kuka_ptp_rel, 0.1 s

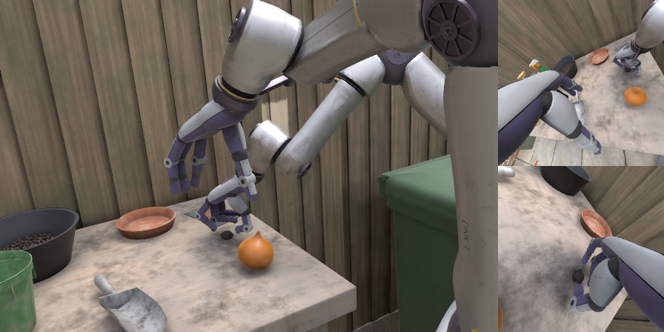R joints -23 42 105 -85 23 85, 602 -12 11, -1 1 -100, 98 18 -1, 22, tips 17 21 116, 26 82 115, 6 36 99, -11 30 88. L joints -30 -4 120 -47 48 51, 418 201 226, 0 0 -100, -100 0 0, 106, tips 17 12 136, 28 -115 137, 5 -116 138, -18 -116 134. Camera -14 672 448, 59 -75 -29, -80 -59 -9

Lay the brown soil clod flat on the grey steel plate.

R: PTP_REL {A1 0.16, A2 0.15, A3 0.17, A4 -0.92, A5 -0.11, A6 0.85}
R: GRIP(21.6)
